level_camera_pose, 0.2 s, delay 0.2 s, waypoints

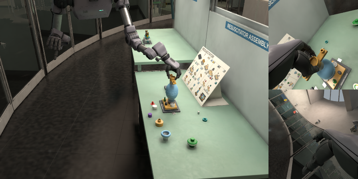R -475 444 1368, -1 65 -76, 39 -69 -61, 96, tips 15 -12 123, 26 105 124, 5 106 125, -16 106 122, -40 102 103. L 252 681 1512, 2 100 1, -94 1 35, 31, tips 14 -22 124, 22 -67 125, 5 -68 124, -12 -43 56, -28 -41 51. Base. Camera 916, -1 45 89, 100 2 0
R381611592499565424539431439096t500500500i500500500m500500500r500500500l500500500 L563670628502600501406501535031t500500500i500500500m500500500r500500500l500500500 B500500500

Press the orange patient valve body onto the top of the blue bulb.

R381611592499566425539431439096 L562675629501600502406500535017t506451478i498524490m500522490 B501500500
